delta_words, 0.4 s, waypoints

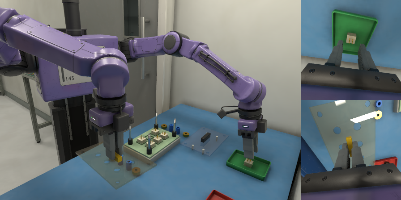R -87 304 441, 0 100 0, 72 0 70, 11. L 342 397 587, 15 98 -12, 64 0 77, 38. Base. Camera 457, 0 35 94, 100 -1 0

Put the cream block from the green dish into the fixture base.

R up 1 close 11 L left 1 down 35 tipaway 0 B500500500
